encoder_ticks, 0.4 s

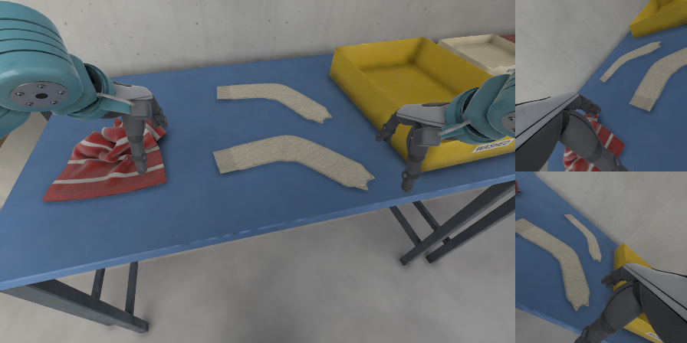R joints 64 54 -36 134 -128 102 -124, 481 -243 141, 0 0 -100, 100 0 0, 96, tips 15 -12 123, 21 106 124, 4 106 125. L joints 82 47 -54 127 54 -102 65, 505 191 157, 0 0 -100, -100 0 0, 96, tips 15 12 123, 21 -106 124, 4 -106 125. Torso joints 202. Base. Head 0 50. Camera 188 1 451, 64 0 -76, 0 -100 0
2774,2658,1643,3571,597,3211,633,96,15,-12,123,21,106,124,4,106,125,2982,2582,1430,3498,2662,893,2782,96,15,12,123,21,-106,124,4,-106,125,202,0,0,2048,2048,2617

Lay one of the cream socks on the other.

2774,2660,1645,3574,599,3211,634,96,15,-12,123,21,106,124,4,106,125,2983,2581,1431,3501,2663,891,2784,96,15,12,123,21,-106,124,4,-106,125,202,74,3,1949,2048,2617
